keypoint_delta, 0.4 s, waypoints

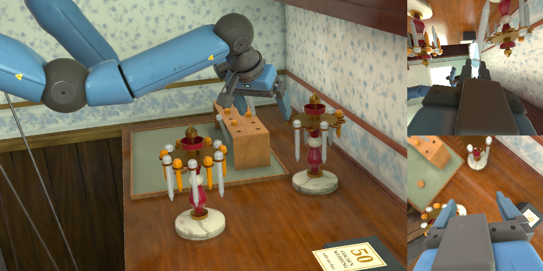R 105 336 998, 28 84 47, 86 0 -51, 94. L 90 355 1271, 38 49 -78, 92 -28 27, 20. Base. Camera 637, -3 36 93, 100 8 0

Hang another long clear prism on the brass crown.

R500500500 L563482468534445505564425495 B500500500
